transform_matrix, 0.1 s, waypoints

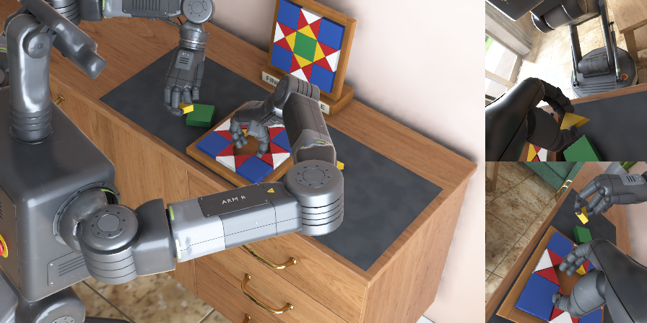R 511 -9 67, 0 0 -100, -15 99 0, 35, tips 15 22 124, 24 72 125, 6 72 126, -10 40 61, -22 40 55. L 467 189 76, 0 0 -100, 84 54 0, 18, tips 15 -30 124, 23 -63 125, 6 -63 125, -10 -42 57, -22 -41 52. Camera -265 -959 1292, 43 54 -72, 78 -63 0
right matrix: -0.989 -0.149 -0.001 0.511 -0.149 0.989 -0.002 -0.009 0.001 -0.002 -1.000 0.067; gripper: 0.035; thumb: 0.015 0.022 0.124; index: 0.024 0.072 0.125; middle: 0.006 0.072 0.126; ring: -0.010 0.040 0.061; little: -0.022 0.040 0.055
left matrix: -0.543 0.840 -0.004 0.467 0.840 0.543 0.002 0.189 0.004 -0.002 -1.000 0.076; gripper: 0.018; thumb: 0.015 -0.030 0.124; index: 0.023 -0.063 0.125; middle: 0.006 -0.063 0.125; ring: -0.010 -0.042 0.057; little: -0.022 -0.041 0.052

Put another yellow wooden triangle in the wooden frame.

right matrix: -0.999 0.036 -0.003 0.572 0.036 0.999 -0.001 -0.058 0.003 -0.001 -1.000 0.071; gripper: 0.046; thumb: 0.015 0.016 0.124; index: 0.024 0.077 0.125; middle: 0.006 0.077 0.125; ring: -0.010 0.040 0.064; little: -0.021 0.038 0.057
left matrix: -0.867 0.499 -0.001 0.500 0.499 0.867 -0.002 0.111 0.000 -0.002 -1.000 0.075; gripper: 0.004; thumb: 0.015 -0.036 0.123; index: 0.023 -0.060 0.124; middle: 0.006 -0.060 0.124; ring: -0.010 -0.043 0.057; little: -0.021 -0.041 0.052
